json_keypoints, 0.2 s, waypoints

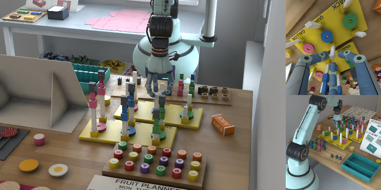R 580 84 130, 0 -2 -100, 89 45 -1, 30, tips 0 -23 147, 20 11 146, -20 12 146. Base. Camera 1990 338 862, -87 -19 -46, -22 98 1
{"arm": {"points": [580.1, 86.3, 250.4, 557.7, 73.0, 130.6, 602.2, 95.5, 130.2], "thumb": [0.0, -23.0, 146.9], "index": [19.6, 11.1, 146.3], "middle": [-20.2, 11.8, 146.5]}, "base": [0.0, 0.0, 0.000]}

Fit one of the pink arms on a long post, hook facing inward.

{"arm": {"points": [558.7, 86.0, 272.4, 537.3, 71.0, 152.6, 580.3, 96.7, 152.2], "thumb": [0.0, -22.8, 147.0], "index": [19.9, 10.9, 146.8], "middle": [-20.5, 11.5, 145.7]}, "base": [-0.1, 0.1, 0.000]}
